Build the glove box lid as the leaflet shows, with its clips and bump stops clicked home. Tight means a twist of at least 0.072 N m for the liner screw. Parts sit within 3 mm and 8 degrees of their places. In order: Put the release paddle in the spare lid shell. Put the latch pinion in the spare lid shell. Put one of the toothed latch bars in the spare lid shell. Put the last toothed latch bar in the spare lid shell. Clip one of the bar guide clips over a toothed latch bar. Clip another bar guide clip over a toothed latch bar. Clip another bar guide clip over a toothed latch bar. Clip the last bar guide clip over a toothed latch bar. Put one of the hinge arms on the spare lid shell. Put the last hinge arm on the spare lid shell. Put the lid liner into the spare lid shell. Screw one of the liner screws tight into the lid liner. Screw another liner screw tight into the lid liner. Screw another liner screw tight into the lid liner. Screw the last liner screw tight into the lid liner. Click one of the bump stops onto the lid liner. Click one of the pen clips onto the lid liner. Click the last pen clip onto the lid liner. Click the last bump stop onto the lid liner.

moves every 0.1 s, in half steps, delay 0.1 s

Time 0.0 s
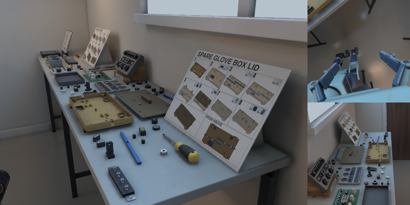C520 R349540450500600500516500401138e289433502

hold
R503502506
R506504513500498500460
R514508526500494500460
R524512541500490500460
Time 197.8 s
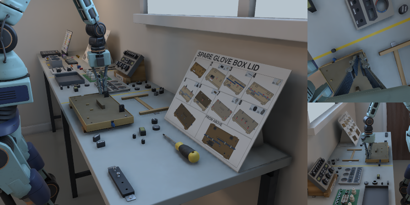C520 R438592556502600507599498511008e405447519

R500502498501616508500
R500502498501616508500
R500502498501614508500
R500502498501616508500
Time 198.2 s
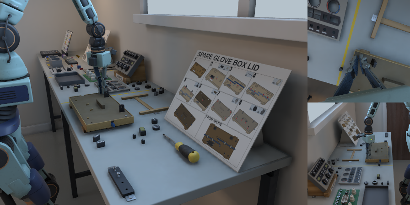C520 R438592556502600507572503431008e400447525

R500502498501618508500
R500502498501618508500
R500502498501616508500
R500502498501616508500e474508534
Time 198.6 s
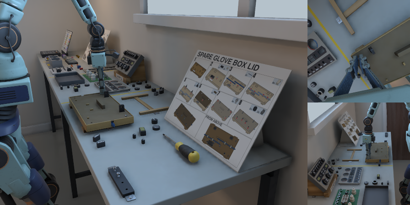C520 R438592556502600506491506401008e395447531

R500502498501616508500
R500502498501616508500
R500502498501616506500
R500502498501618506500
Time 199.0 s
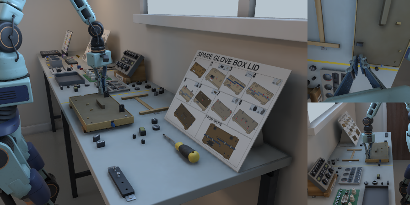C520 R438592556501600506418505444008e390449538

R500502498501616508500
R500502498501608508500
R500504498501600506500
R500502498499572504505
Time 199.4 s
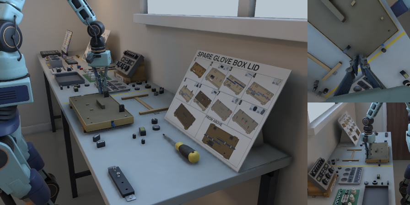C520 R438592556501600507403500524008e385452544

R500502498500536502500
hold
hold
R498500500498478500500
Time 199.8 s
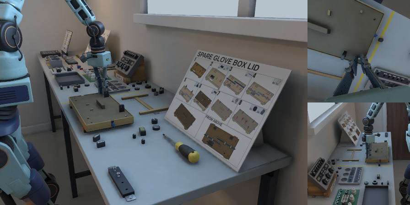C520 R438592556502600507412498548013e384452545

R498498500499442496500
R500498502499410494500e515490480
R500500500499392494500
R500500500497386493500
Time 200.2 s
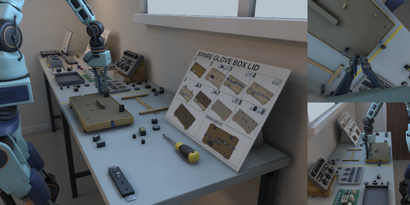C520 R438592556502600506400501500013e387450541

R502498500499382492500
R500500500499382492500
R500500500499386492500
R500500500499386494500
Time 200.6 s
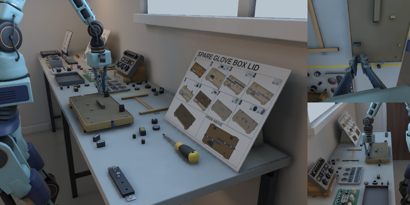C520 R438592556502600506436506423013e393448534

R500500500497382493500
R500500500499384492500
R500500500499386492500
R500500500499386492500
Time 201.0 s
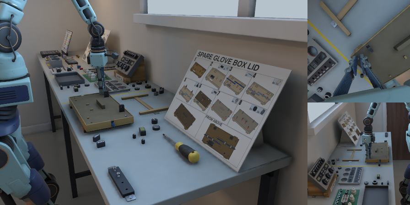C520 R438592556502600506520506402013e398447528

R500500500497384493500
R500500500497384493500
R500500500499386494500
R500500500499386492500
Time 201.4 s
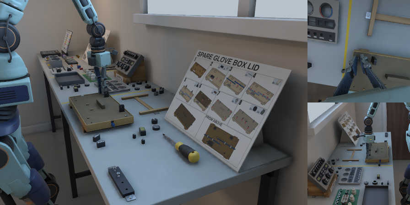C520 R438592556501600506589502454013e403447522

R500500500499386492500
R500500500499384494500
R500500500499384494500e518504477
R500500500499382492500
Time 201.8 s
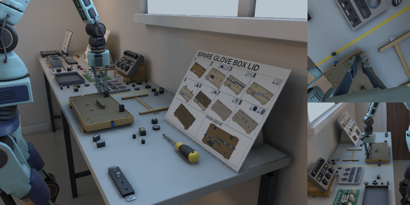C520 R438592556501600506592496538013e408447516

R498500500497382491500
R500500498497386491500
R502500500499386492500
R500500500499388494500
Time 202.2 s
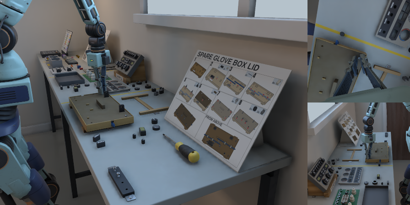C520 R438592556502600506529494596013e412448511

R500502500499400494500
R500504500499428496500
R500502500500466498500
hold
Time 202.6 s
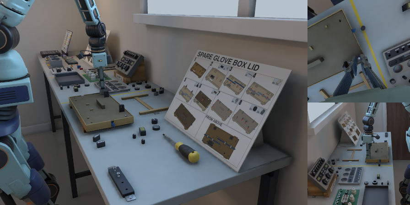C520 R438592556502600506466495594013e416450506

hold
R498500500500502500495
hold
hold
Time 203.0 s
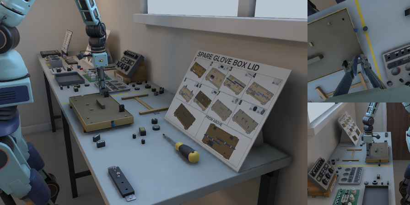C520 R438592556502600507465494593009e416450506

hold
R500500498500506502500
R500500498499538504497
R500500498499574504500
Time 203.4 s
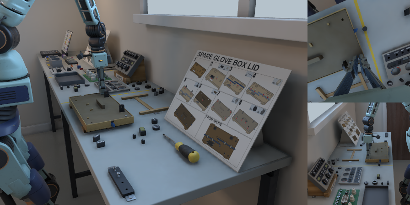C520 R438592556501600507470494595008e416450507

R500500498501600506500
R500500498501612508500
R500500498501618508500
R500500498501618508500
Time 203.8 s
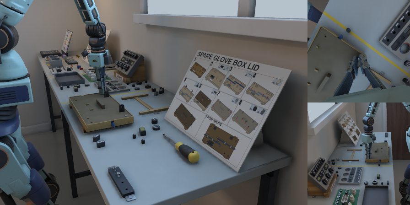C520 R438592557501600507543494590008e411448513

R500500498501618508500
R500500498501618508500
R501500496499618508500
R499500496499618508500
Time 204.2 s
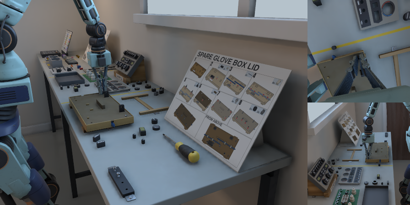C520 R438592557501600507597497523008e406447518

R499500496501618508500
R499502496501618508500e472498534
R498502498501618508500
R498502498499616508500
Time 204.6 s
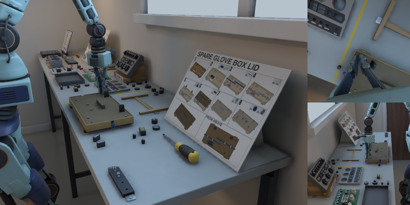C520 R438592557501600507579503439008e400447525

R498502498501618508500
R498502498501618508500
R498502498501616508500
R498502498501616508500
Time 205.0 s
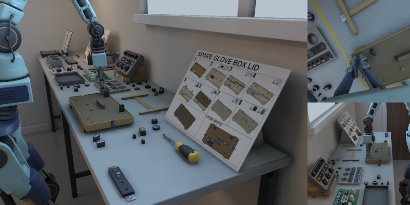C520 R438592556502600507503506400008e395448531

R498502498501616508500
R498502498501618508500
R498502498501618508500
R498502498501616508500
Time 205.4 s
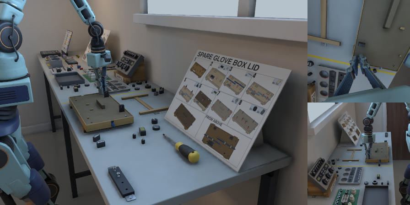C520 R438592556502600506425505434008e390449537

R498502498501618508500
R498502498501618508500
R500502498501608508500
R500502498501590506505
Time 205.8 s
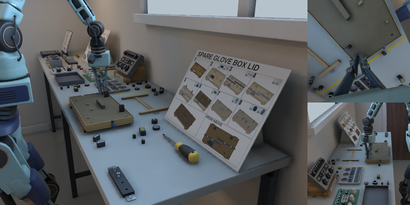C520 R438592556501600507401500515008e385452543

R500500498500556502500
R500500498498514500500
R500500500498464498500
R500498502499424496500
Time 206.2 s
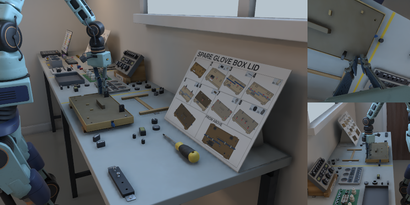C520 R438592556502600506410499543013e384452545

R500498502499400494500e518488477
R500498500499388492500
R500500500499386492500
R500500500499384494500
